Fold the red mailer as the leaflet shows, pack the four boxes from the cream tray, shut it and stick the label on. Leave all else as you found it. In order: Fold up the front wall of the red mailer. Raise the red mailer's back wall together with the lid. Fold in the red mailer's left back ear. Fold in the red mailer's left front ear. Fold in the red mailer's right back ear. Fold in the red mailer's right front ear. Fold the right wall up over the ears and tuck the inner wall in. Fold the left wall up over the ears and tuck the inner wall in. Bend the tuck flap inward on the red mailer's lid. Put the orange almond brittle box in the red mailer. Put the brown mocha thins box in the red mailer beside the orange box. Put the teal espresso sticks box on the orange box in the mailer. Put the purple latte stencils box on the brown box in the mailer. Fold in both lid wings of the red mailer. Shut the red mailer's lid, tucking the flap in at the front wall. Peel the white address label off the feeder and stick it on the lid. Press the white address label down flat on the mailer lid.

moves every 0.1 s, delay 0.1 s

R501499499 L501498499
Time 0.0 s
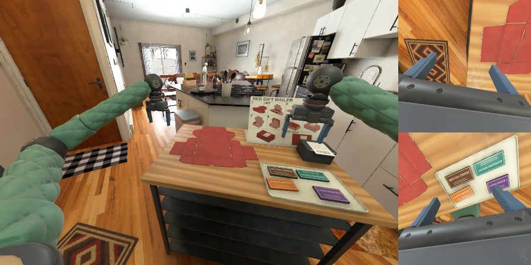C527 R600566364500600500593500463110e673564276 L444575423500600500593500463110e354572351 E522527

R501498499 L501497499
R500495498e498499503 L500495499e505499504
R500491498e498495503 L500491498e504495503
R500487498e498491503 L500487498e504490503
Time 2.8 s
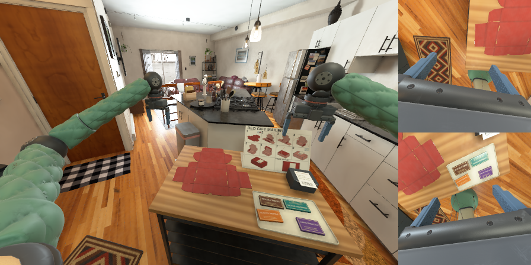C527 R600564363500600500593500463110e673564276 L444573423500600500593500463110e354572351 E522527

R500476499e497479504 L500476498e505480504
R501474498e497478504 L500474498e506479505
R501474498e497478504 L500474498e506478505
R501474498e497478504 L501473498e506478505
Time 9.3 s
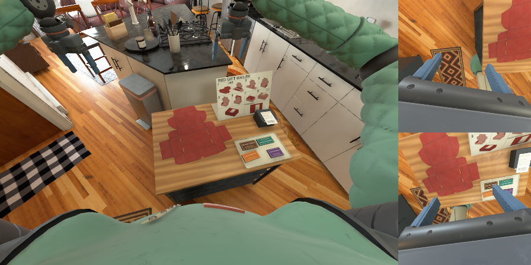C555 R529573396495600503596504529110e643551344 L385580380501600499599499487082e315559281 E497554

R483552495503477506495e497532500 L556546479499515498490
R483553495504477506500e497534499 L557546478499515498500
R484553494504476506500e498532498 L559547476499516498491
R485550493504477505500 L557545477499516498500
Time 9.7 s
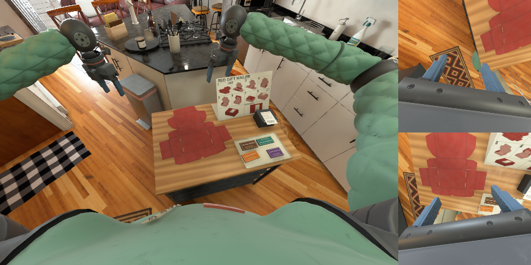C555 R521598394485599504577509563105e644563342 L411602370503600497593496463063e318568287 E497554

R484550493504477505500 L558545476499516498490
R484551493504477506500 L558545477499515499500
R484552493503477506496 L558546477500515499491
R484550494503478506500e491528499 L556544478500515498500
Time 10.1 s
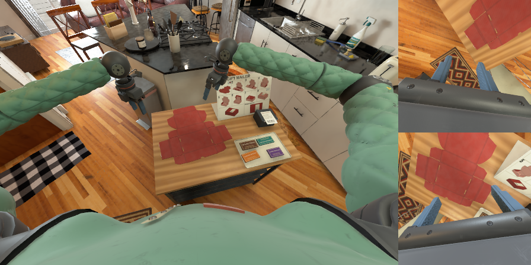C555 R515616392477597503555510583105e643573341 L431618363503600495584494446044e324577295 E497554

R483552493504477505495 L557546477499516498490
R484550493504477505500 L556545478499516498500
R484552492504477506500 L558546477499516498490e537535530
R485550493504478506500 L556544478499515499500
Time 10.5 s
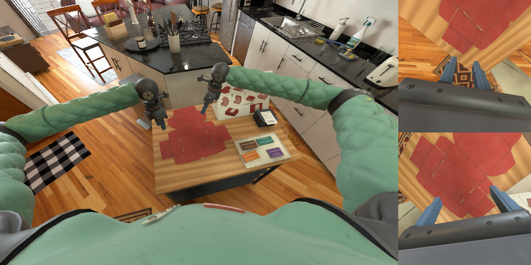C555 R507639390470595498524509597100e640585340 L455638354504600493569492428025e336592306 E497554

R485550493504478505497 L556544478500515499491
R484551492504477505500e482526502 L557546477500515498500
R484551492503477505500 L557546476499516498493
R486546494503481505500 L555545478499515498500
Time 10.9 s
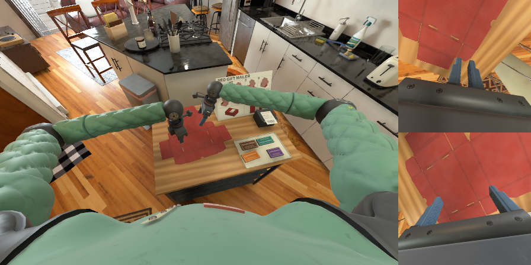C555 R500660387464593492491505599097e635596339 L478658344504599491552490415006e352606316 E497554

R489543495503484504500 L554545478499515498495
R493537496503489503500 L544543482500512499500
R495532496502492502500 L531540486500509499500e530521506
R497528498 L515536492e516514500
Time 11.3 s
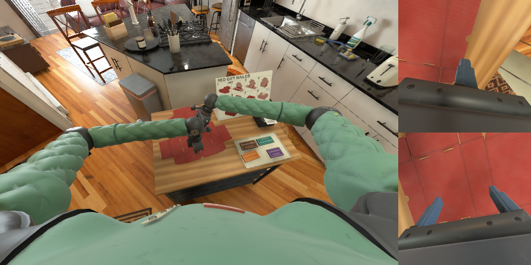C555 R496678385461591487470500595097e629605338 L498677336503599488534488407000e370620322 E497554

R498524499 L504532497
R498514499 L499520499
R499504499
L499499500
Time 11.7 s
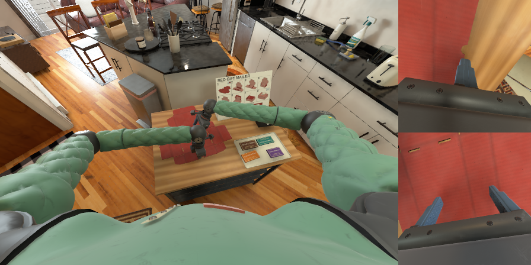C555 R495687385461591487468500595097e627610337 L500688335504599488532488406000e375625321 E497554

hold
L500499499
hold
R499498499
R499497498 L499498498
hold
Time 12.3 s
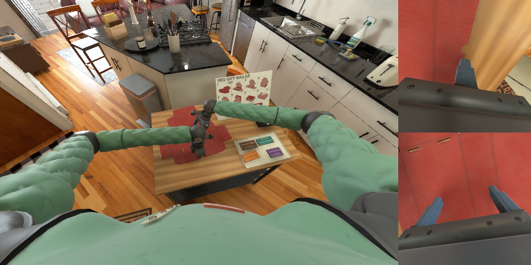C555 R495687385461591487468500595097e627610337 L500688336504599488532488406000e374626321 E497554

R499498499
hold
hold
R499507497 L500505491505501502500
R497516496e491507502 L500510485509501503500
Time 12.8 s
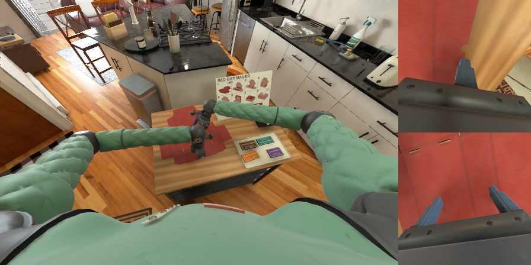C555 R495686385461591487468500595097e627610337 L500688335504599488532488406000e374625321 E497554

R498517496 L501508486507501502500
R499510499
R500509499 L500499499501500500500
R500510499
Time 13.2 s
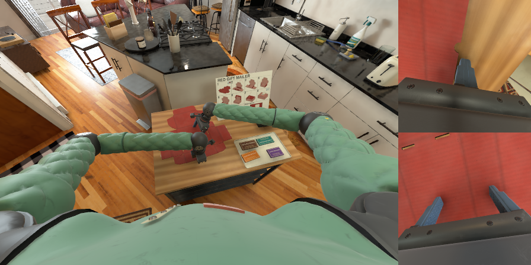C555 R495692385461591487468500595097e626611337 L500691331501600497531496405000e375627321 E497554

hold
hold
hold
R499510499
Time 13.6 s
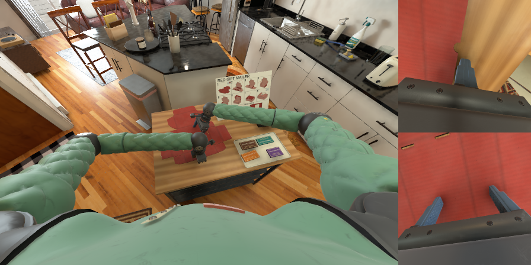C555 R495692386461591487468500595097e625612338 L500691332501600497531497405000e375628322 E497554

L499499500
L499499501
hold
hold
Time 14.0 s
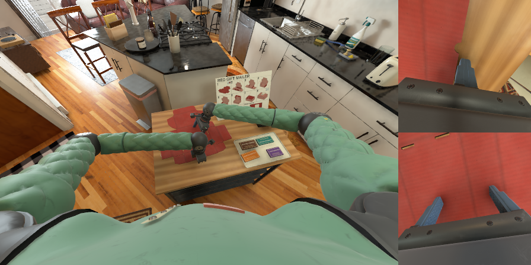C555 R494692386461591487468500595097e625612338 L500691333501600497531497405000e375628322 E497554

hold
R498508500500501499500 L494499501500501500500
R496507501 L489499503500503500500
R493506503500503499500 L486498504500503500500
R491506504500504500500 L487498504500503500500
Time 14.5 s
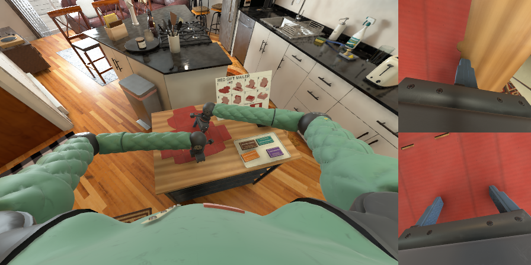C555 R494692386461591487469500595096e625612338 L498691333501600497530497405000e373626321 E497554

R490507503500504500500 L487499504500503500500
R490507503500504500500 L487499503500504500500
R489507503500504500500 L487499503500503500500
R489507503500504500500 L487499503500503500500
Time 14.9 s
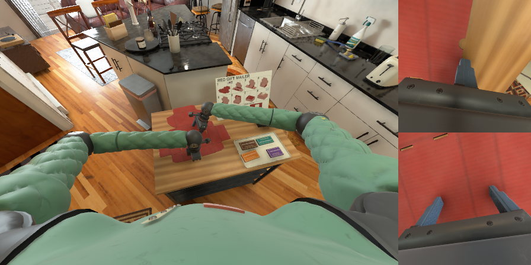C555 R492692388461591489473500596096e623612338 L493691335501600497525497403000e369624320 E497554

R489507503500504500500 L487499504500503500500
R490507503500504500500 L487499504500503500500
R490507503500504500500 L487499504500503500500
R489507503500505501500 L487499504500503500500
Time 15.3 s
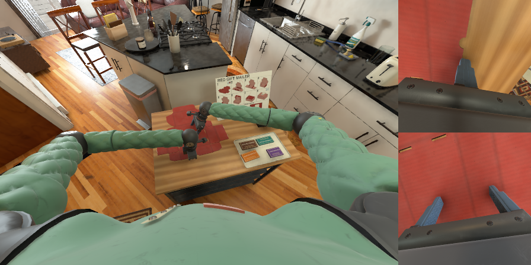C555 R489692390461592491478500597097e620613340 L488691337501600497521497402000e364621319 E497554

R489506503500505501500 L487499504500504500500
R489507503500505501500 L487499504500504500500
R490507503500504500500 L487499503500503500500
R491507502500504500500 L487499503500503500500
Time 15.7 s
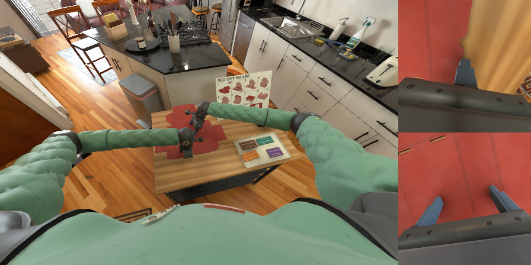C555 R486692392460591493484500599097e618614340 L483691339500600496516496401000e360618317 E497554

R490507503500504500500 L488499504500503500500
R489507503500504501500 L488499504500503500500
R490507503500505501500 L487499504500503500500e492490499
R491507503500505500500 L487499504500503500500
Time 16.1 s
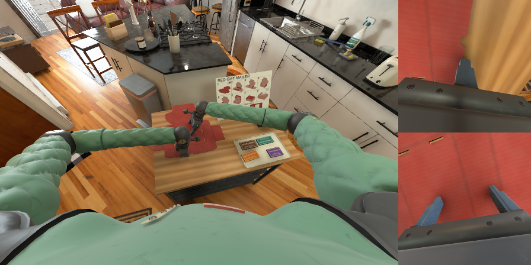C555 R483692393460591495488500599097e616615341 L478691341500600496511496401000e357616316 E497554

R490507503500504500500 L488498504500503500500
R489507503500504501500 L488499503500503500500
R490507503500504501500 L487499504501503500500
R491507502500504500500 L487499504500503500500
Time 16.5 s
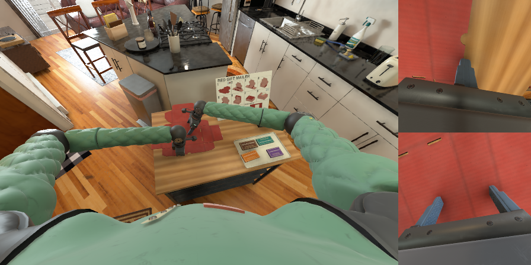C555 R480692395460591497494500600097e613616342 L473691343500600496507496400000e353612314 E497554

R490507503500505500500 L488499504500504500500
R490507503500505501500 L488499504500504500500
R491507503500504501500 L488499504500503500500
R491507503500504500500e488504503 L488499504500503500500
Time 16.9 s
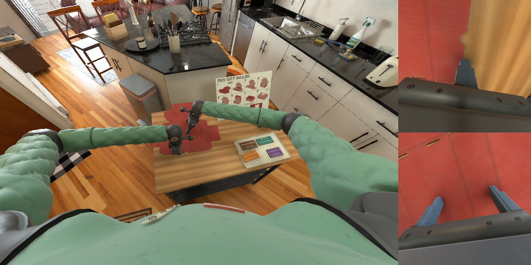C555 R477692397460591500499500600097e610617343 L468691344500600497502497400000e349610312 E497554

R493509501500503500500 L488499504500503500500
R496510500 L488499504500503500500
L492499502
R498510499
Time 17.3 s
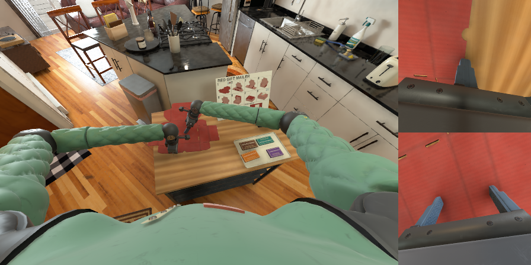C555 R475692398460592501502500600097e609617344 L463691346500600496497496400000e346607311 E497554

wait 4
L501499499
hold
hold
hold
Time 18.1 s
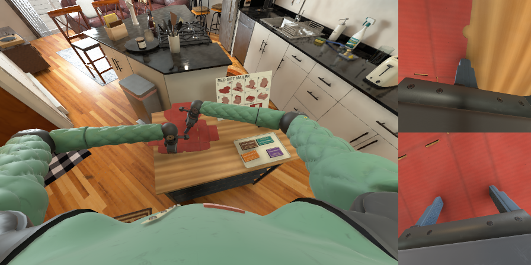C555 R475692399460591501502500600097e609617344 L462691347500600496497496400000e346607311 E497554

R497509500500502500500
R497508501500503500500
R497508502500504501500
R497508503500505501500
R497508503500506500500
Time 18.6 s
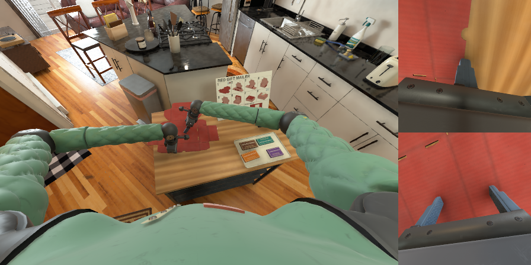C555 R475692399459591502505500600096e609617344 L462691347500600496497496400000e346607310 E497554

R498508503500506500500
R498508503500506500500
R499508503500506500500
R499508503500507500500
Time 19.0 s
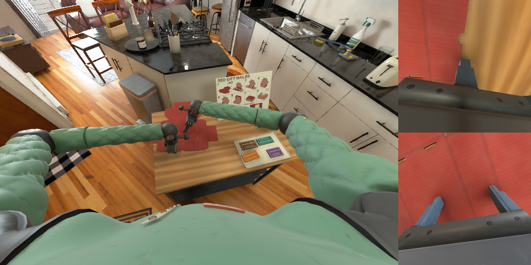C555 R474692400460591504511500599096e608618344 L462691346500600496497496400000e346607310 E497554

R499508503500507500500
R500509502
R500510501
hold
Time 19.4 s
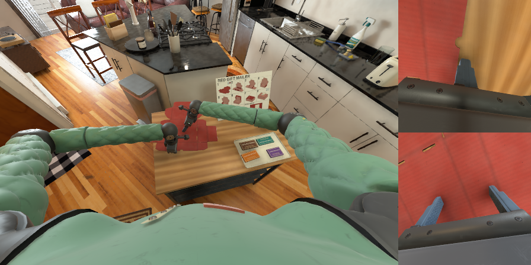C555 R474692401460591507516500599096e607618344 L462691347500600496497496400000e346607310 E497554

R501510500
hold
R501510500500502500500
L501500500
L502503500500498500500
L502507501500496500500
L501507501
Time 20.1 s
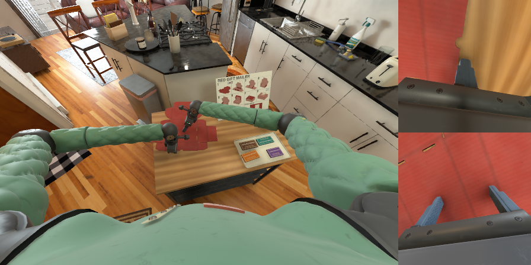C555 R474692402460591507516500599096e608618343 L462692347500600496499496400000e347608310 E497554

L501504501
L501502502
L501501505
L501501508
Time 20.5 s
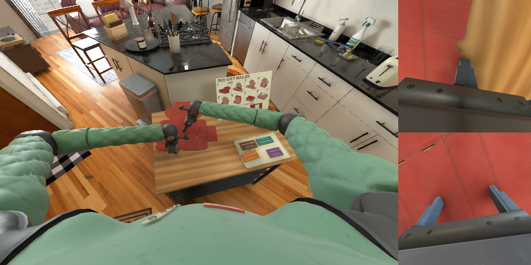C555 R474692402460591507516500599096e608618344 L462694347500600496501496400000e347608311 E497554

L501500509
L501497509
L501492508
L501486507
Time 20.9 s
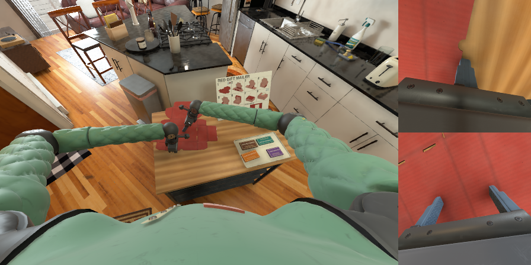C555 R474692403460591507517500599097e607618344 L462694349500600495501495400000e348608312 E497554

L502481507
L502478511e501489509
L502481511
L502502499
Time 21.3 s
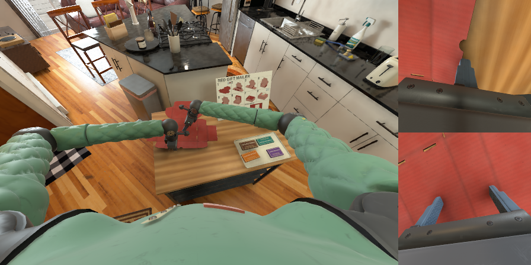C555 R474692402460591507517500598097e608618343 L462688351500600495501495400000e347605312 E497554

L502524485
L502523485
L501509492
L501499498
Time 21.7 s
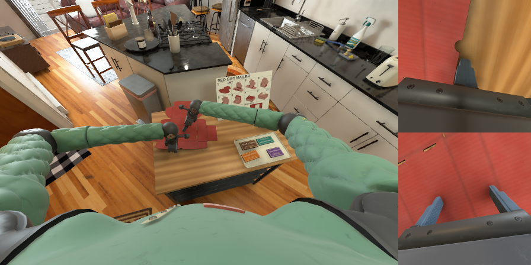C555 R474692402460591507517500598097e608618343 L463693347500600496501496400000e347608310 E497554

L501499498
hold
hold
L500499505
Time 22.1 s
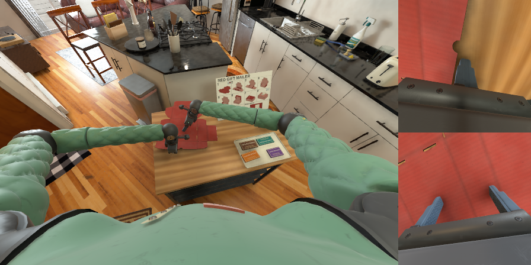C555 R474692402459591507517500598097e608618343 L463693347500600496501496400000e347608310 E497554

L500498511
L500492512
L500486510
L500480515501501501500
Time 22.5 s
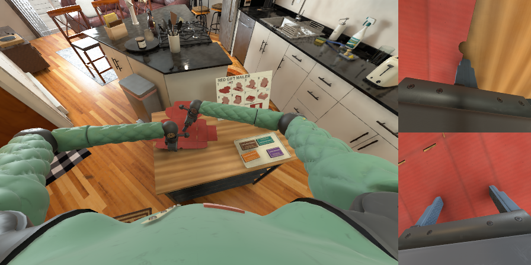C555 R474692402460591507517500598097e608618343 L462691350500600496500496400000e347607311 E497554

L500478521
L500479527503500499500
L499483532505500496500
L497491537510500493500e494492498
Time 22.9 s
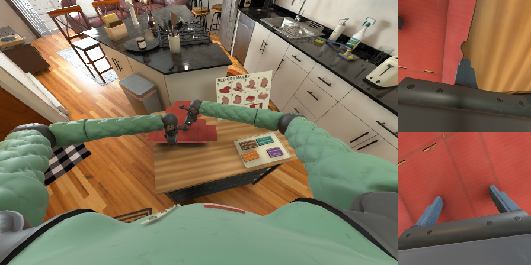C555 R474692403460591507518500598097e607618344 L462682358501600497500497400000e347603315 E497554

L495501537514501491500
L494507532517501490500
L493510525517501491500
L495507515512501494500
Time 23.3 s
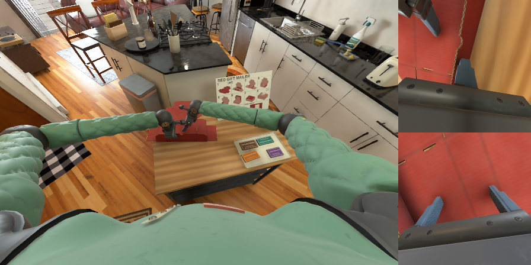C555 R474692402459591507518500598097e607618343 L461683371514598515500515401000e343601310 E497554

L497501505505500498500
L500490493496499501500
L501480483491499502500
L502473476488500503500
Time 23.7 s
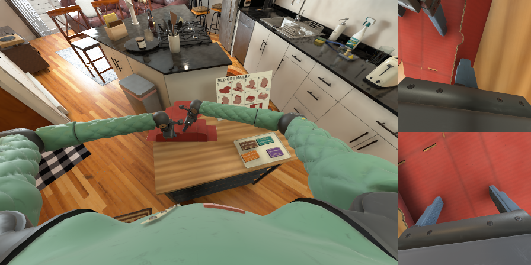C555 R474692402460591507518500598097e608618343 L460682372516597518500518402000e341602307 E497554

R500508495500499500500 L501472478487500503500
R503496492500492500500 L493482508491500503500
R509484488500484500495 L485494542495500502500e511490519
R523479484500486502500 L481500562498500502500
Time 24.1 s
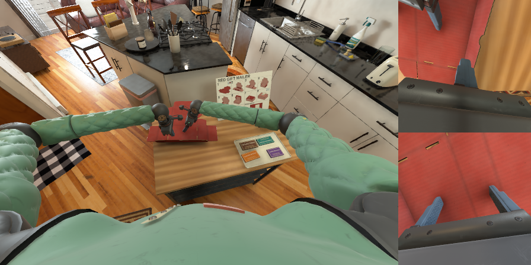C555 R475691400459591504511500599097e609618343 L458674370513599504500504400000e341597310 E497554

R539484479500492505489 L481500564499500503500
R551492473500497506500e551495474 L481500563499500503500
R555494470500499507495e554494469 L481500563499500503500
R554496470500500507500 L482502563500500503500
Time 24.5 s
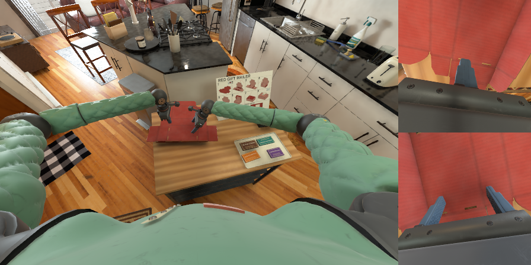C555 R491686391453588500500500600081e625614335 L450674397510600501500501400000e347594317 E497554

R551499472500500507500 L484505563501500503500e532500530
R537508480500499505500 L486507564501499503500e537501532
R521516489499500503500 L488510564501499504500e543504533
R507517495 L490511564502500504500e547505533
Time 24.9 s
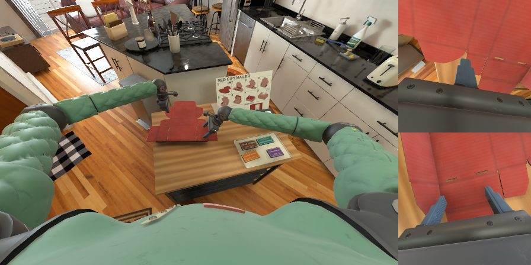C555 R508687382446584500500499600081e645611322 L443677424506600500500500400000e356593328 E497554

R501511499 L492513562502500503500e551505533
R499507499 L493513558503500503500
R499506498 L495515551503500503500
R500508498 L496520533
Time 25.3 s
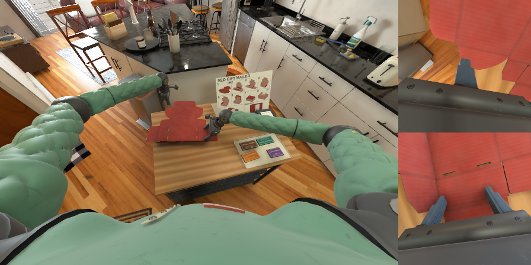C555 R510692381445584500500500600080e646613319 L440683448502600502500502400000e374594339 E497554

R500510498 L498525516
R500511498 L498519504501500501500
L499509500501500501500
hold
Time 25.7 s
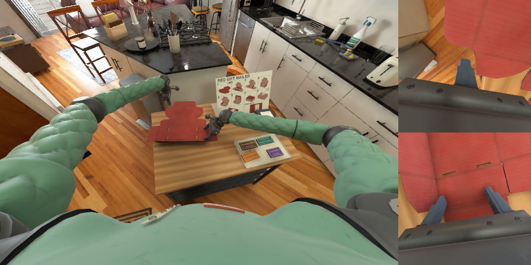C555 R509692382444583500500500600080e645614320 L439691456500600503500503400000e385598345 E497554

hold
L500511498
L500522496500499500500
L500519492
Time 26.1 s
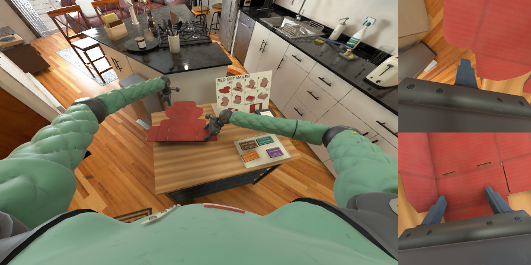C555 R510692382444583500500500600080e645614320 L439694456500600503500503400000e386599345 E497554

L499504490e501502499
L499493491
L499487495
L500480497500500500500
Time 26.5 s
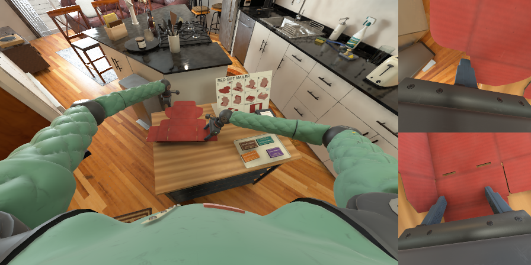C555 R510692382444583500500500600080e645614320 L439695453500600504501504400000e383600343 E497554

L500473495
L500465491
L500461487
L500457481e482483497
